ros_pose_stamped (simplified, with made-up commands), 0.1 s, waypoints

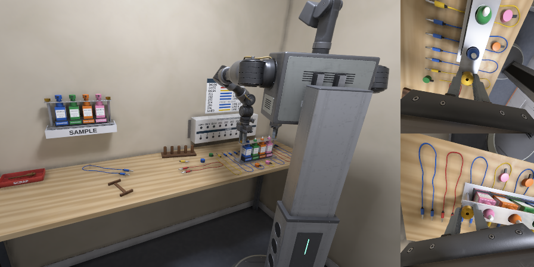R 643 -123 962, 0 -1 -100, -78 63 0, 26. L 513 148 962, 0 1 -100, -90 -45 0, 25. Base. Camera -852 495 1477, 94 -4 -33, -2 -100 5
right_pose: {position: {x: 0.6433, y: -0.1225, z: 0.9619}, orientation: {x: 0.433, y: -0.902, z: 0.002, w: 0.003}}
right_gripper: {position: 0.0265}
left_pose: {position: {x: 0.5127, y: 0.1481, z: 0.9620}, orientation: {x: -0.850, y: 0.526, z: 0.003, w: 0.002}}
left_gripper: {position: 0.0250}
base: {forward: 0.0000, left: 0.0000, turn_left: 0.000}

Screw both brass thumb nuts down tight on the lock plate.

right_pose: {position: {x: 0.6447, y: -0.1191, z: 0.9619}, orientation: {x: -0.050, y: -0.999, z: 0.002, w: 0.002}}
right_gripper: {position: 0.0000}
left_pose: {position: {x: 0.5142, y: 0.1482, z: 0.9624}, orientation: {x: -0.495, y: 0.869, z: 0.002, w: 0.003}}
left_gripper: {position: 0.0000}
